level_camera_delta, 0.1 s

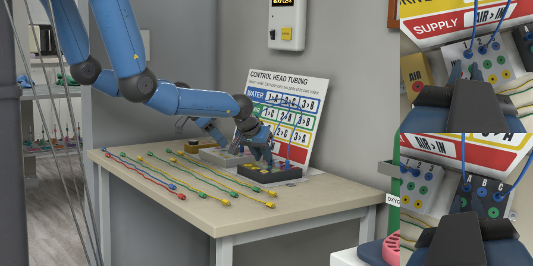R 196 405 1682, 37 76 53, 83 -2 -56, 25. L 80 406 1886, 65 76 5, 6 1 -100, 25. Base. Camera 466, 0 20 98, 100 -1 0

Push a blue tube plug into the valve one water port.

R481493486488492499495 L468492503506507511495 B500500500
